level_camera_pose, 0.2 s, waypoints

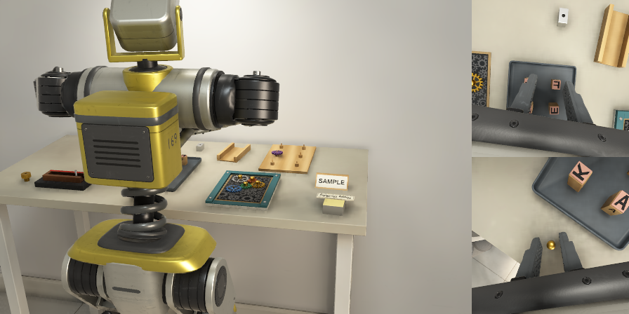R -284 571 1280, -19 93 30, 84 0 54, 26. L -204 482 1522, 16 91 38, 93 0 -38, 40. Base. Camera 1387, -1 35 94, 100 3 0
R429643570481593530584500554026 L449621630516591538593500462040 B500500500

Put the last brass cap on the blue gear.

R429641570481593530584500554000 L449621630516591538592500461040
